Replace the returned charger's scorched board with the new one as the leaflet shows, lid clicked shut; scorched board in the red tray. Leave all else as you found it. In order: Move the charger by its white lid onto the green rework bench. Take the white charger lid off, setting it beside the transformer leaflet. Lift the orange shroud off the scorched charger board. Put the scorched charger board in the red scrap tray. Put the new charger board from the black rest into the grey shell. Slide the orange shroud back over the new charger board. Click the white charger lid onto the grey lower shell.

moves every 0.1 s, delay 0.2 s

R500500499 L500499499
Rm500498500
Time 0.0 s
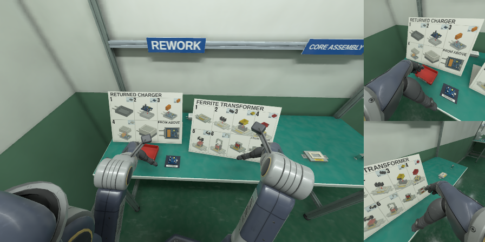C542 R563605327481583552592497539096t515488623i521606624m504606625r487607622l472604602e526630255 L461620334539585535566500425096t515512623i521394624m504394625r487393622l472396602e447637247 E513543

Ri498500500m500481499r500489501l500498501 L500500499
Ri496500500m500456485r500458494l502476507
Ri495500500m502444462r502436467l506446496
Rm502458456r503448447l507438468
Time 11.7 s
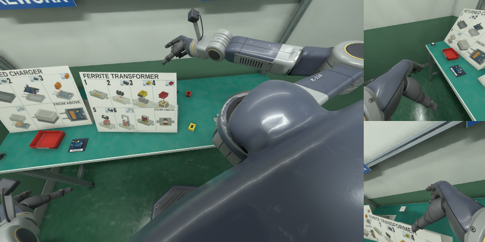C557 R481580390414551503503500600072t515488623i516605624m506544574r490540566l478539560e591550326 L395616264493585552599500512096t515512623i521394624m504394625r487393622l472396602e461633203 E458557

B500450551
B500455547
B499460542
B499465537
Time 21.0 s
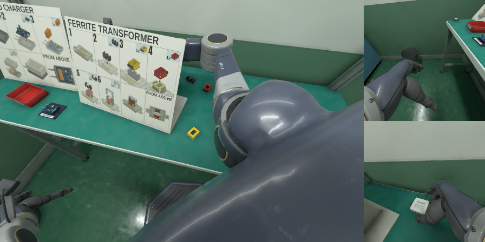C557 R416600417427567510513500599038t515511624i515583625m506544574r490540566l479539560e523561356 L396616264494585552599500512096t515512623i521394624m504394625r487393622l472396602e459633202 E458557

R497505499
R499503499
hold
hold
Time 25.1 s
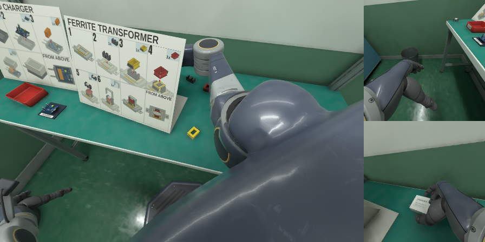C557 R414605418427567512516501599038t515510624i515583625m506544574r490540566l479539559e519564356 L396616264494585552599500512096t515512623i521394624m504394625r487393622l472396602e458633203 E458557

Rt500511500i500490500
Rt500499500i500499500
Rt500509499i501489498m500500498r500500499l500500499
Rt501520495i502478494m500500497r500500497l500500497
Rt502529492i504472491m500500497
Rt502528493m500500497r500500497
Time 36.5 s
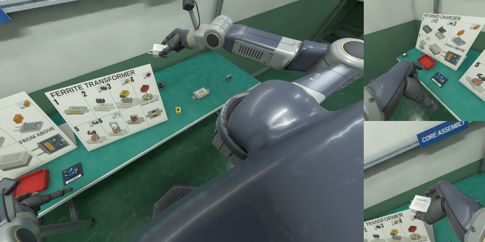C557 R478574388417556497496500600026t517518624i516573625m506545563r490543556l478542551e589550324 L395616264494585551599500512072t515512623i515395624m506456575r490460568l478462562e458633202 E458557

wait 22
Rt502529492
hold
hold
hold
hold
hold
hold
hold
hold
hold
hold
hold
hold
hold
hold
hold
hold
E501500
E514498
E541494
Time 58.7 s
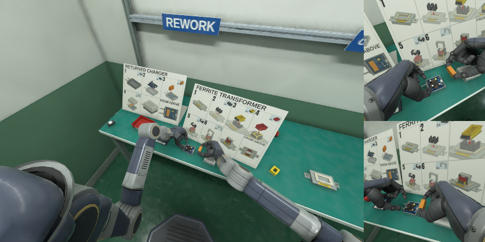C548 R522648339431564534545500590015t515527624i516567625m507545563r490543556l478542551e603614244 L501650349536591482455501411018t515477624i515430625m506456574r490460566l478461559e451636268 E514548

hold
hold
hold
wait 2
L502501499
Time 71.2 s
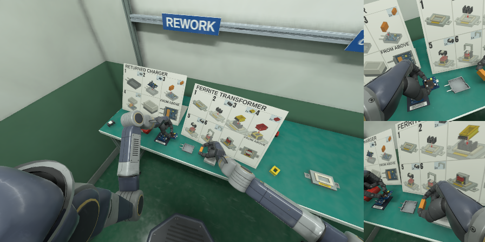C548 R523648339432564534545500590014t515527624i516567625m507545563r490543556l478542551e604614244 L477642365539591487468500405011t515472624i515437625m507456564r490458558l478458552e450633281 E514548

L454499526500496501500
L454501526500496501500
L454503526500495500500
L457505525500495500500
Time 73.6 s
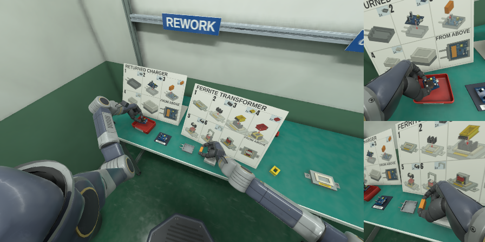C548 R523648339432564534545500590014t515527624i516567625m507545563r490543556l478542551e604614244 L436647390540591493482500402011t516472624i515437625m507456564r490458558l478458552e440623301 E514548

L501517499
L500514499
L500508499
L500504499t500494499i501506499
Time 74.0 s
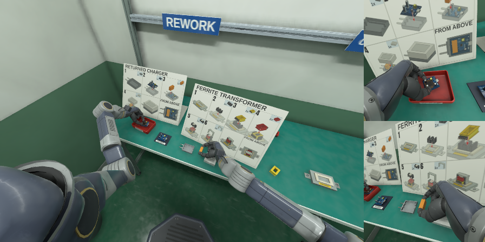C548 R523648338432564534545500590014t515527624i516567625m507545563r490543556l478542551e604614244 L437654390540591493482500402011t516472624i515436625m507456564r490458558l478458552e440624300 E514548

Lt500498500i500502500
Lt500501500i500499500
Lt500502500i500498500
Lt500503500i500497500
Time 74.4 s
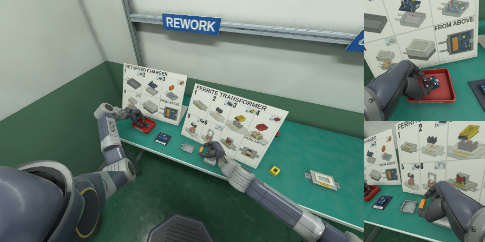C548 R523648339432564534545500590014t515527624i516567625m507545563r490543556l478542551e604614244 L437655390540591493482500402012t516473624i515436626m507456564r490458558l478458552e441624300 E514548

hold
Lt500501500i500497500m500500502r500501502l500501501
Lm500501505r500502503l500500503
Lt499500500m499500506r500503504l500502505
Lm499500506r500501505l500501503
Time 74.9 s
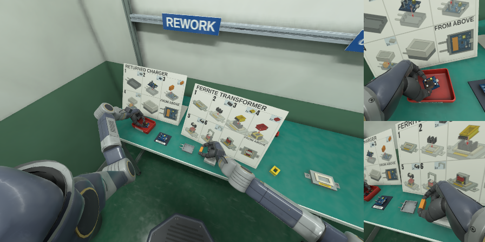C548 R523648339432564534545500590014t515527624i516567625m507545563r490543556l478542551e604614244 L437655390540591493482500402016t516475624i515432626m507456565r490459558l478459553e441624299 E514548

Lm500500502r500500504
Lm500500502r500499504l500500502
Lm500500502r500500502
Rt502510498 Lr500500502
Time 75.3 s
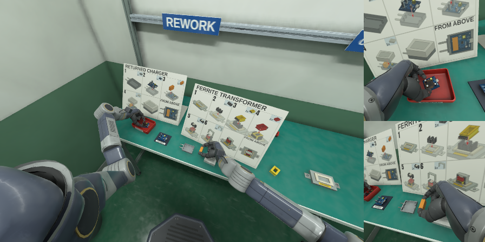C548 R523648339432564534545500590014t515527624i516567625m507545563r490543556l478542551e604614244 L437655390540591493482500402017t515475624i515431626m506456571r490460564l478460557e441624299 E514548

Lm500500502l501500501
hold
L500495499m500500501
L500489499l500501501
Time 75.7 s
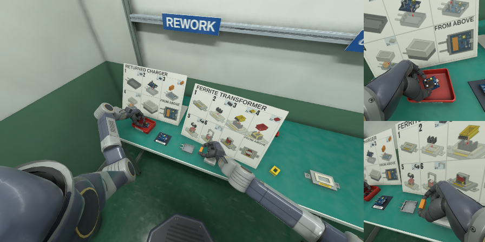C548 R523648339432564534545500590015t516527624i516567625m507545563r490543556l478542551e604614244 L437655390540591493482500402016t515475624i515431626m506457573r490460566l478460559e441624299 E514548

L503483497500501499500
L507480494500502498500t500502500i500498500
L515483487499504495500
L524491479497507493500t500502500
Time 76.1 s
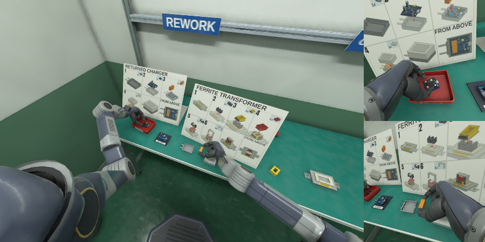C548 R523648338432564534545500590015t516527624i516567625m507545563r490543556l478542551e604614244 L438650389541591493481501402016t515475624i515431626m506457574r490460566l478461560e441624300 E514548

L531499472497509491500
Rt500510498 L536504469496510489500
L536505469496511489500
L532504472497510490500
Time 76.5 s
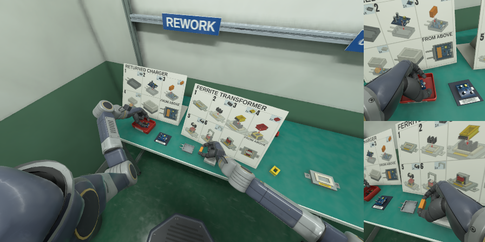C548 R523648339432564534545500590015t516527624i516567625m507545563r490543556l478542551e604614244 L449647379550585485471500404019t515477624i515429626m506457574r490460566l478461560e444627295 E514548

L523503479498507492500
L514502487498504495500
L506501494499502498500
L502500498
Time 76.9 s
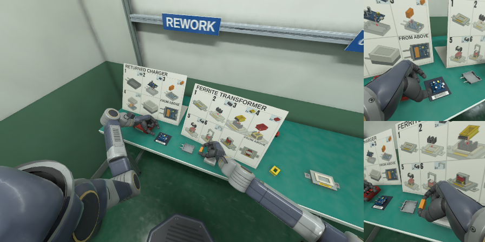C548 R523648339431564534545500590015t516527624i516567625m507545563r490543556l478542551e604614244 L462649368558577474459500409019t515477624i515429626m506457574r490460566l478461560e447630289 E514548

hold
hold
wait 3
L502500498
L504502497
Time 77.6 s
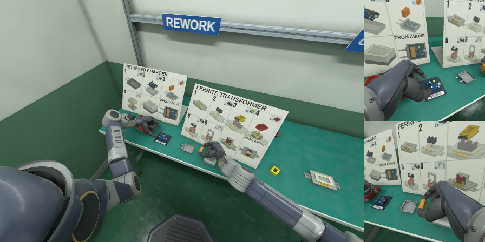C548 R523648339432564534545500590015t516527624i516567625m507545563r490543556l478542551e604614244 L463649368558577473458500409019t515477624i515429626m506457574r490460566l478461560e447630289 E514548

L506504495500499500500
L508505494
L507506496500499499500
L504507497
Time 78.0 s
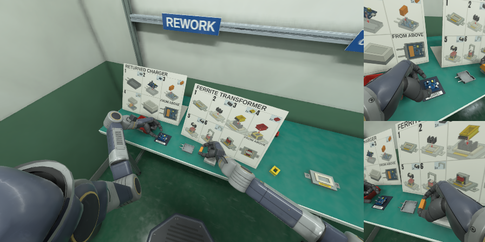C548 R523648339432564534545500590015t516527624i516567625m507545563r490543556l478542551e604614244 L466651366558577474459500409019t515477624i515429626m506457574r490460566l478461560e448631287 E514548

L501506498500499500500
L500503499
L500501499
hold
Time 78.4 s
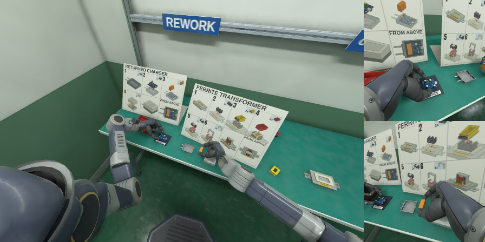C548 R523648339432564534545500590015t516527624i516567625m507545563r490543556l478542551e604614244 L467653366559576474460500408019t515477624i515429626m506457574r490460566l478461560e448632285 E514548

Lt500495500i500506500
Li500507499
Lt500495500i500507499
Lt500496500i500505500
Lt500501500i499500500
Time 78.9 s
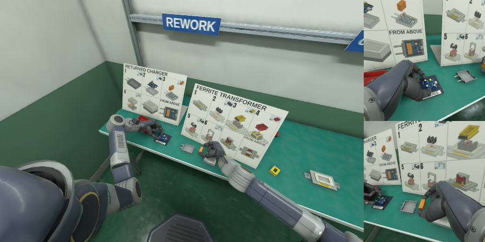C548 R523648339432564534545500590015t516527624i516567625m507545563r490543556l478542551e604614244 L467653366559576474460500408013t515473624i516434625m506457574r490460566l478461560e448632285 E514548

Lt500496499i500504499m500500499r500500499l501500499
Lt500493498i501506498m500500497r500500497l501500497
hold
Lt501492498i501507498m500500497r500500497l501500497
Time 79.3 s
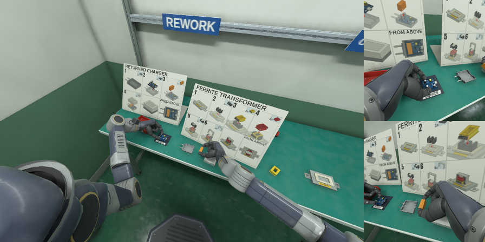C548 R523648339432564534545500590015t516527624i516567625m507545563r490543556l478542551e604614244 L467653366559576474460500408011t515473624i515436625m506456574r490460566l479461559e448632285 E514548

Lm500500497r500500497l500500497
Lm500500497r500500497
Lt500495499i500505499m500500497r500500497l500499498
L500498499t500496499i500504499m500500497r500499498
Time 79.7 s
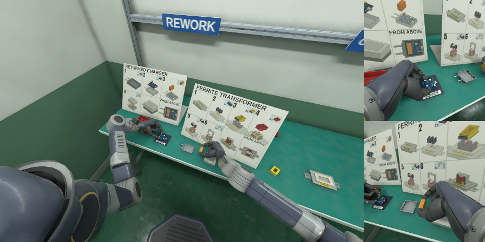C548 R523648339432564534545500590015t516527624i516567625m507545563r490543556l478542551e604614244 L467653366559576474460500408010t515472624i515436625m506456570r490460562l479461555e448632285 E514548

L500495499m500500499
L502491498r499498500
L506489496m500500501l500500501
L514490492501500499500
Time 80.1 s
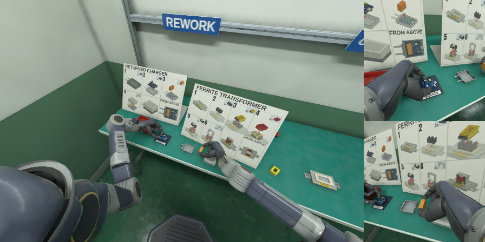C548 R523648339432564534545500590015t516527624i516567625m507545563r490543556l478542551e604614244 L467652366559576474460500408011t515472624i515436625m507456567r490460560l479460554e448632285 E514548

L523493487501500497500
L533498481501500496500
L539503478502499496500
L539505478502499496500
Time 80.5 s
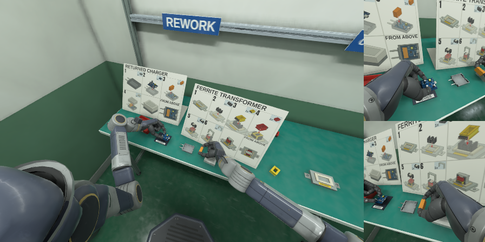C548 R523648339432564534545500590015t516527624i516567625m507545563r490543556l478542551e604614244 L475649361561575475460502408011t515472624i515436625m507456568r490459560l478460555e450634278 E514548

L534505480501499496500
L525503486501500497500
L515502491501500498500
L507501495
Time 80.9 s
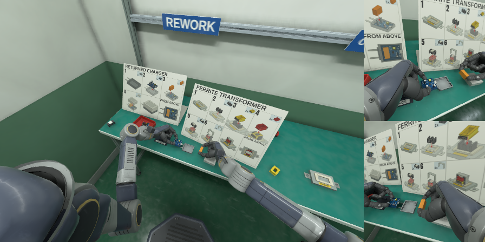C548 R523648339431564534544500590015t516527624i516567625m507545563r490543556l478542551e604614244 L491651353565572477461506408011t515472624i515436625m507456568r490459560l478460555e451636266 E514548

hold
hold
hold
hold
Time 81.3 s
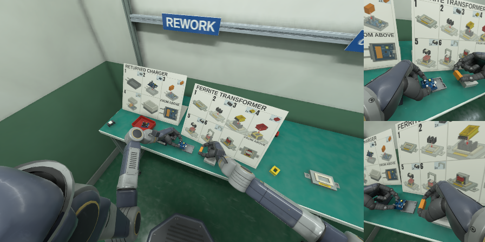C548 R523648339431564534545500590015t516527624i516567625m507545563r490543556l478542551e604614244 L494651351566572478462507408011t515472624i515436625m507456568r490459560l478460555e451636264 E514548

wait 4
L499500500
Lt499496499
Rt499510497
hold
hold
L504500498500501498500
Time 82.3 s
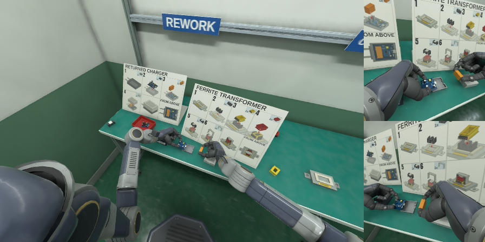C548 R523648339431564534545500590015t514527624i516567625m507545563r490543556l478542551e604614244 L494651352566572478462507408011t514472624i515436625m507456568r490459560l478460555e451636265 E514548

L508501496501501497500
Rt502510498 L512502495502501496500
L515501495502502495500
L514502496501502495500
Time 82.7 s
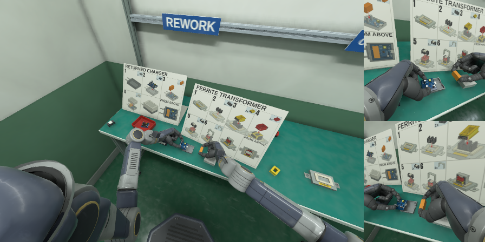C548 R523648339431564534545500590014t514527624i516567625m507545563r490543556l478542551e604614244 L497652351569569478461510409011t514472624i515436625m507456568r490459560l478460555e451636263 E514548

L512502496501501496500
L507503497
L502504498501500499500
L500503499
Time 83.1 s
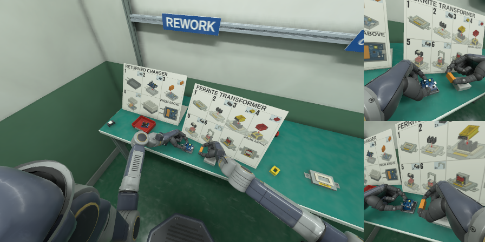C548 R523648339431564534545500590015t515527624i516567625m507545563r490543556l478542551e604614244 L502653349572566477459513410011t514472624i515436625m507456568r490459560l478460555e451636262 E514548

L499502498
L499501497499500500500
L498500498498500500500
L499500500496501502500
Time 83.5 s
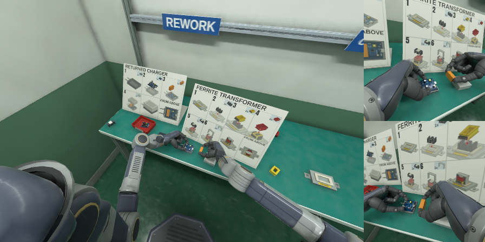C548 R523648339431564534545500590015t515527624i516567625m507545563r490543556l478542551e604614244 L502654349572565477460514410011t514472624i515436625m507456568r490459560l478460555e450636261 E514548

L499501501493501503500t502496500
L499501501493501503500
L499500502495501503500
L499500501
